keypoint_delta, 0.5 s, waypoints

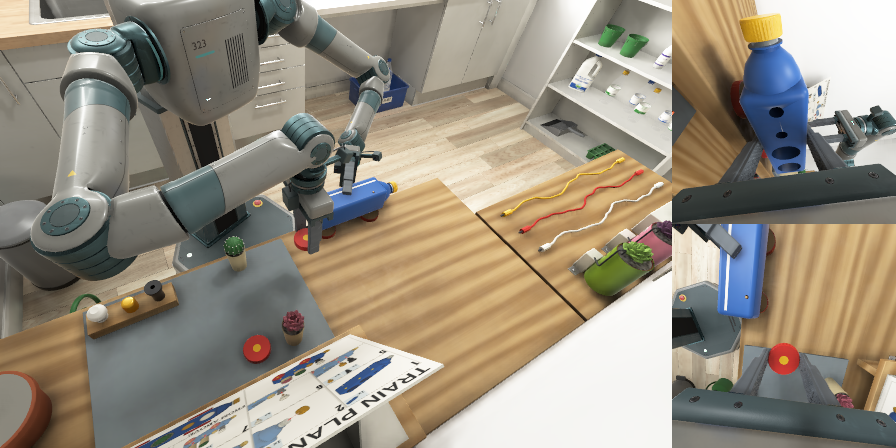R -23 597 450, 0 100 0, 48 0 -88, 55. L 74 667 633, -9 0 -100, 1 -100 0, 69. Base. Camera 1506, 5 77 63, 100 -7 0

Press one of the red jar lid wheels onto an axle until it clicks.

R589490610505501492496501510 L500510500501511501501491501 B500500500
